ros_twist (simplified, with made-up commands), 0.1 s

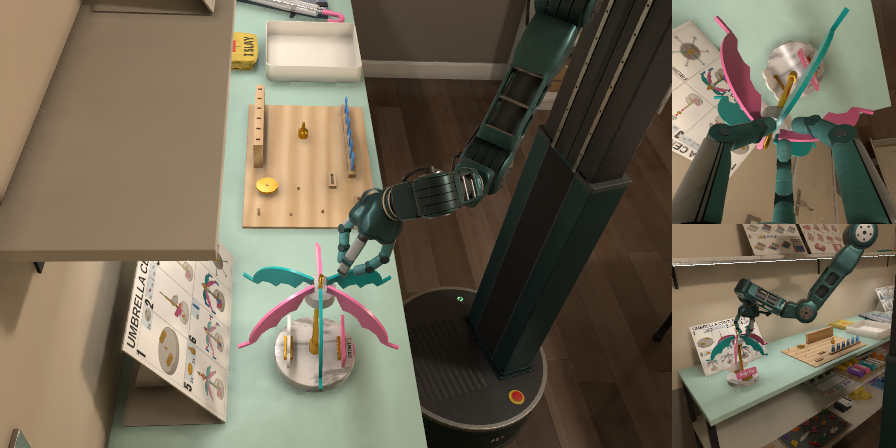R 547 209 274, 39 3 -92, -19 98 -4, 22, tips 0 -19 152, 16 9 152, -17 10 152. Base. Camera 881 903 1183, -27 -64 -72, -94 32 7

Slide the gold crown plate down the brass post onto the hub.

twist: {linear: {x: 0.008, y: -0.016, z: 0.034}, angular: {x: -0.04, y: 0.01, z: 0.04}}
gripper: {position: 0.022}
thumb: {thumb_x: 0.000, thumb_y: -0.015, thumb_z: 0.000}
index: {index_x: 0.015, index_y: 0.009, index_z: 0.000}
middle: {middle_x: -0.011, middle_y: 0.004, middle_z: 0.000}
cmd_vel: {linear: {x: 0.000, y: 0.000}, angular: {z: 0.00}}
